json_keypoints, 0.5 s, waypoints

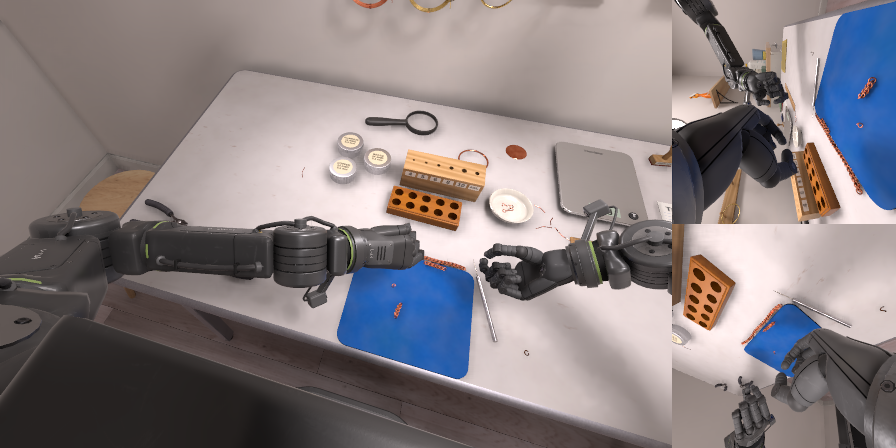R 411 -133 861, 0 100 0, -17 0 -99, 0, tips 15 30 90, 16 49 91, 5 36 62, -8 34 56, -18 33 50. L 407 -7 847, 72 -15 -68, 2 98 -19, 2, tips 15 -29 91, 15 -50 92, 6 -37 62, -8 -34 56, -17 -33 50. Camera 120 19 1325, 52 15 -84, 28 -96 0
{"right": {"points": [410.7, -252.8, 861.6, 412.5, -132.8, 871.4, 409.1, -132.8, 851.2], "thumb": [14.7, 29.7, 90.3], "index": [15.7, 49.1, 91.4], "middle": [5.1, 36.4, 62.4], "ring": [-8.5, 33.8, 55.7], "little": [-18.0, 32.6, 50.4]}, "left": {"points": [320.7, 11.6, 929.0, 406.8, 4.1, 845.1, 406.3, -17.4, 849.3], "thumb": [14.7, -29.0, 90.6], "index": [15.2, -50.4, 91.7], "middle": [5.5, -36.6, 62.5], "ring": [-8.3, -33.7, 55.7], "little": [-17.5, -32.5, 49.7]}}

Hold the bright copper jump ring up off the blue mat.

{"right": {"points": [410.6, -252.8, 861.9, 412.5, -132.7, 871.5, 408.9, -132.8, 851.2], "thumb": [14.7, 29.4, 90.3], "index": [15.6, 49.3, 91.5], "middle": [5.1, 36.4, 62.2], "ring": [-8.5, 33.6, 55.9], "little": [-17.6, 32.6, 50.0]}, "left": {"points": [290.3, 5.1, 876.1, 384.3, -3.6, 801.2, 379.8, -24.6, 801.1], "thumb": [14.6, -28.9, 90.6], "index": [15.1, -50.5, 91.7], "middle": [5.5, -36.6, 61.7], "ring": [-8.2, -33.9, 55.4], "little": [-17.2, -32.5, 49.6]}}
